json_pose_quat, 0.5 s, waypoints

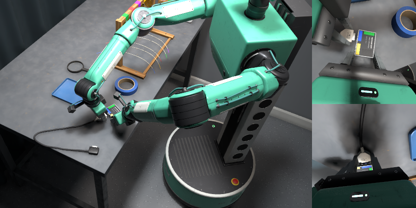R 666 61 22, -23 -13 -97, 48 -88 0, 39. L 590 78 20, 28 -53 -80, -88 -47 0, 55. Camera 683 940 1115, -19 -63 -75, -98 19 8
{"right": {"position": [0.666, 0.061, 0.022], "rotation": [0.033, 0.961, 0.244, -0.127], "gripper": 0.039}, "left": {"position": [0.590, 0.078, 0.020], "rotation": [0.163, 0.813, -0.489, 0.272], "gripper": 0.055}}

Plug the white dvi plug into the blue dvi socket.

{"right": {"position": [0.665, 0.057, 0.022], "gripper": 0.029}, "left": {"gripper": 0.045}}
